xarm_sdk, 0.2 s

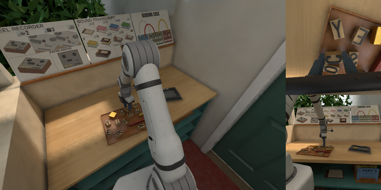R 582 39 46, 0 0 -100, -89 -45 0, 41. Base. Camera 3 123 695, 69 -24 -68, -33 -94 0
arm.set_servo_cartesian([582.3, 39.2, 46.3, 180.0, 0.3, -63.0])
arm.set_gripper_position(314)
base.move(0.0, 0.0, 0.0)

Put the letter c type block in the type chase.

arm.set_servo_cartesian([585.2, 25.6, 73.1, 180.0, 0.3, -58.0])
arm.set_gripper_position(266)
base.move(0.1, 0.0, 0.0)
